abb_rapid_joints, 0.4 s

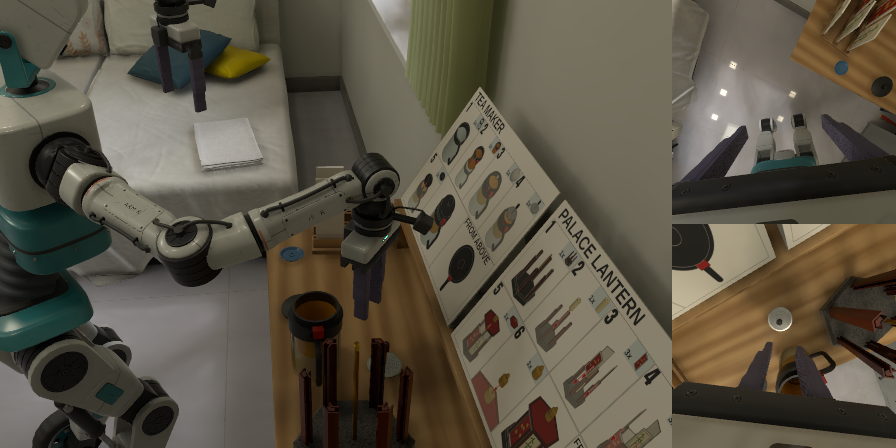R joints 57 85 -39 68 82 -106 -129, 355 -661 152, 0 2 -100, -94 -34 0, 40. L joints 133 2 -95 77 -47 97 -105, 370 -48 341, 0 0 -100, 0 -100 0, 128. Torso joints 335. Base. Camera -274 -1300 926, 54 63 -56, 76 -65 0
T_ROB_R: MoveAbsJ [57.4,85.3,-39.2,68.0,81.5,-106.4,-129.2], vmax, fine, tool0;
T_ROB_R: g_MoveTo 40.1;
T_ROB_L: MoveAbsJ [133.2,2.4,-95.4,76.8,-47.3,96.7,-105.2], vmax, fine, tool0;
T_ROB_L: g_MoveTo 128.0;
Set_torso [335.0];
Set_base [0.0,0.0,0.0];

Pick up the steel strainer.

T_ROB_R: MoveAbsJ [57.1,77.9,-39.8,57.2,74.7,-101.4,-131.2], vmax, fine, tool0;
T_ROB_L: MoveAbsJ [133.1,2.4,-95.4,76.7,-47.3,96.8,-105.2], vmax, fine, tool0;
Set_base [-0.2,0.0,0.0];
